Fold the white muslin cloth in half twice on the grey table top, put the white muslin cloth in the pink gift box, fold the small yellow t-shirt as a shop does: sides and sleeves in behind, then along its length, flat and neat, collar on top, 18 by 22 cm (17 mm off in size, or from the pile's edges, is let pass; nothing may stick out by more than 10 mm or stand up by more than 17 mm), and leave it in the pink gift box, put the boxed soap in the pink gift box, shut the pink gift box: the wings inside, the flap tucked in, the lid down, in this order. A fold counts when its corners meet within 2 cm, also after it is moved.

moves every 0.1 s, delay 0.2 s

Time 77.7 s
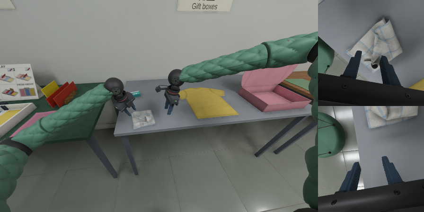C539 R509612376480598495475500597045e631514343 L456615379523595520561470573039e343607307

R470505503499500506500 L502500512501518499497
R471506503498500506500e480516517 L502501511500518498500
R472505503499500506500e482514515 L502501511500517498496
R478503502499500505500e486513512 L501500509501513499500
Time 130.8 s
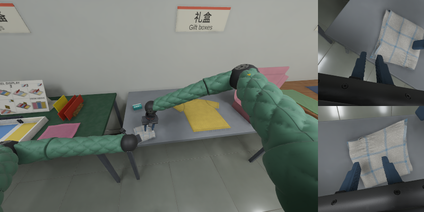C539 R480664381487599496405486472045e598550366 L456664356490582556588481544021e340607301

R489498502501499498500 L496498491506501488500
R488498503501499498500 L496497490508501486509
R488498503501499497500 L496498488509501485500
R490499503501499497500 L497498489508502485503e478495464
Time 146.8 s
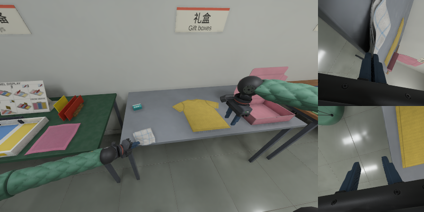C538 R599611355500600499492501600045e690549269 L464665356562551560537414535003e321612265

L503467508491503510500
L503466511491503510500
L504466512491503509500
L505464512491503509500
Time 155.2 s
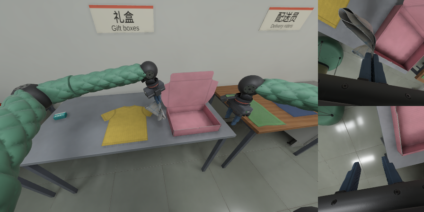C539 R598610354500600499492501600045e689549268 L498600384522597513583475549003e365562341

B503468500
B502472500
B502474500
B502477499
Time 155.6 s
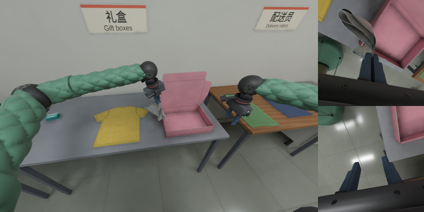C539 R598610354500600499492501600045e689549268 L498600384522597513583474549003e365562340

B502481500
B502484500
B502488500
B501492500
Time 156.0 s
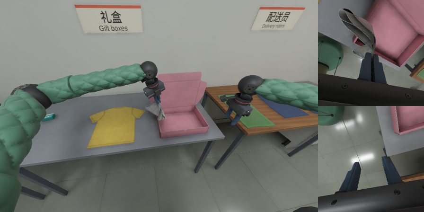C539 R598610354500600499492501600045e688549268 L498600384522597513583474549003e364563341

B500495500
hold
hold
hold
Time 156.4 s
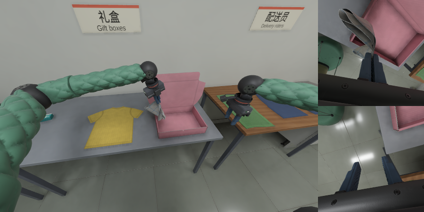C539 R598610354500600499492501600045e689549268 L498600384522597513583474549003e365563340

hold
hold
hold
hold
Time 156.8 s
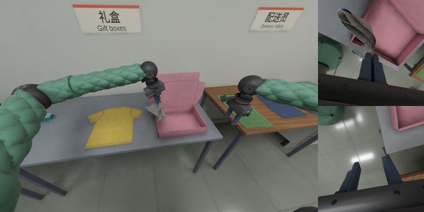C539 R598610354500600499492501600045e690549268 L498600384522597513583474549003e366563341

hold
hold
hold
hold
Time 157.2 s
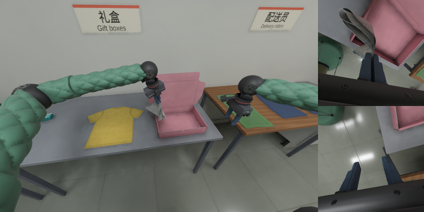C539 R598610354500600499492501600045e690549268 L498600384522597513583474549003e366562341

hold
hold
hold
hold
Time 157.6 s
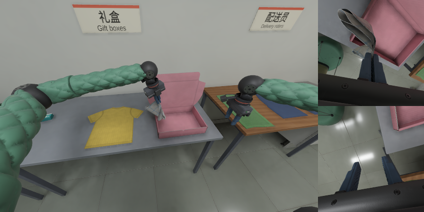C539 R598610354500600499492501600045e690549268 L498600384522597513583474549003e366562341

L506499504
L513499509501500499500
L521499514501499498500
L525499518501499498500
L528499519502499498500
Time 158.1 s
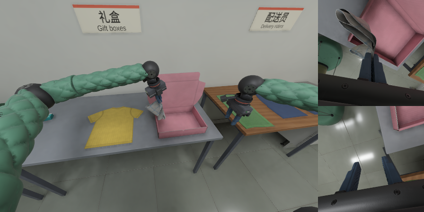C539 R598610354500600499492501600045e690549268 L502600387523596514583473549003e371563344

L528500519502499498500
L527500519502499498500e528504513
L526500519502499497500e530501513
L526500519
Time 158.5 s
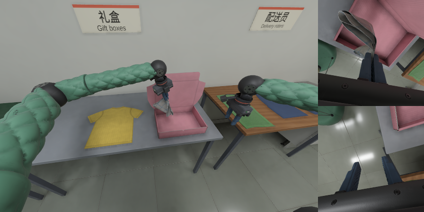C539 R598610354500600499492501600045e690549268 L514601395525596516581471550003e382564349

L527501520502499497500
L528501520502499497500
L527502519502499497500
L526503519502499497500
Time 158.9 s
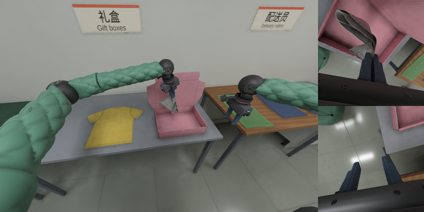C539 R598610354500600499492501600045e690549268 L525601404528594518580467551003e393565353

L526504519502499497500
L526504520503499496500e529507507
L525505521503499496500e528507506
L523507520503499497500e530509506
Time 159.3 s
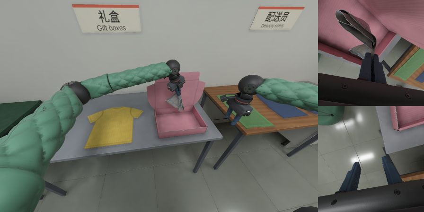C539 R598610354500600499492501600045e689548268 L537603413532593520577462551003e403567356

L523511520502499497500e530512505
L522513520503500497500e529513504
L521516519503500496500e528516503
L518519517503500496500e523517501
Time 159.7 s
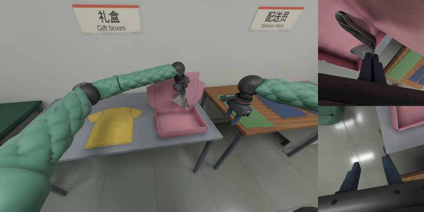C539 R598610354500600499492501600045e689549268 L546607421535591523575458551003e410569358

L516522515503500496500
L512526510502500497500
L508529506502500498500
L505531504
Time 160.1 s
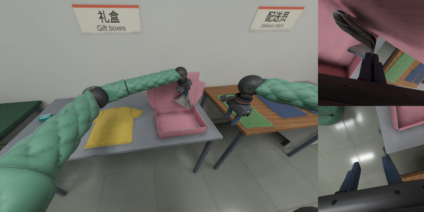C539 R597610354500600499492501600045e689549268 L555617429540588527573452549003e419577358

L503531502501500499500e513518498
L502524500
L500514499
L499506498
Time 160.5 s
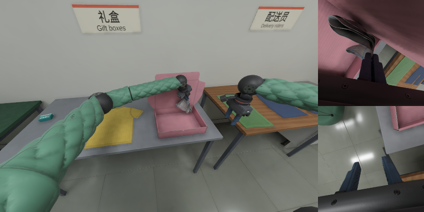C539 R597610354500600499492501600045e689548268 L557631431541587528572450548003e422584357

L499501499
L499498499
hold
hold
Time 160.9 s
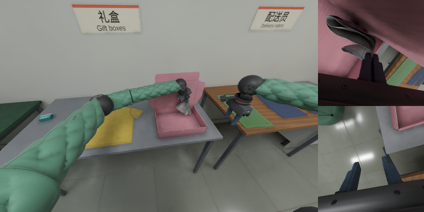C539 R597610354500600499492501600045e689549268 L558634431541587528572450548003e422585357

hold
L499497499
hold
hold
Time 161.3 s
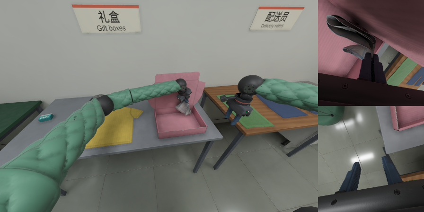C539 R597610354500600499492501600045e689549268 L558634431541587528572450548003e422585357

hold
hold
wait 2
L497501495500500499500
L496505492501500498500
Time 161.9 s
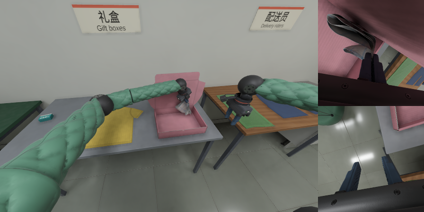C539 R597610354500600499492501600045e689548268 L558634431541587528572450548003e422585357

L494509489
L494511486501500498500
L494513485502500497500
L494513485
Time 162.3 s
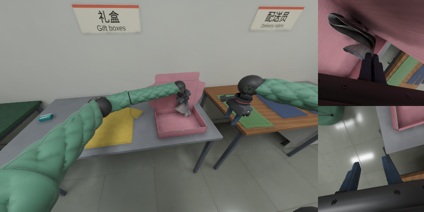C539 R597610354500600499492501600045e689549268 L556637428543586529571448547003e419588356

L494513486502500498500e495512496
L495513486501500498500e495511496
L496513486501500497500e495513495
L495513487501500497500
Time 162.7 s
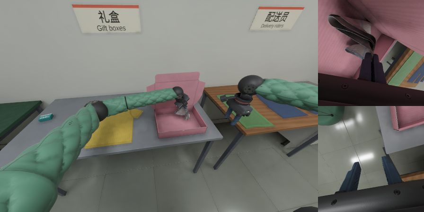C539 R598610354500600499492501600045e689549268 L554644422546583531569444546003e413593353

L495514487502500497500
L496515486502500498500
L497514486502500498500
L497513488502500498500
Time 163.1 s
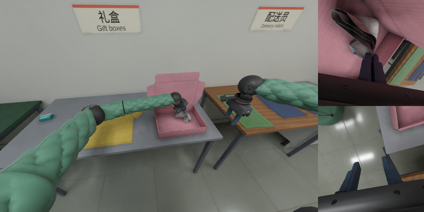C539 R598610354500600499492501600045e689549268 L553650417549581533567441545003e408599351

L497511490501500498500
L498506493
L499503496500500499500
L499500498
